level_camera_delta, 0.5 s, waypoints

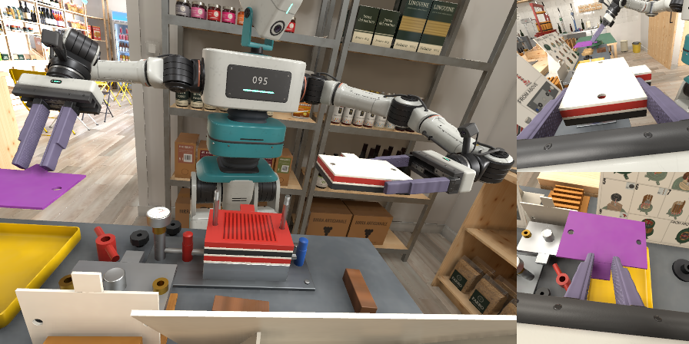R -358 205 413, 6 70 -71, -100 1 -8, 31. L 278 192 507, -98 17 -7, -7 0 100, 110. Base. Camera 1265, 5 39 92, 99 -12 0

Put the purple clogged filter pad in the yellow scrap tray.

R430570490502499500469 L499499500500499500490 B500500501
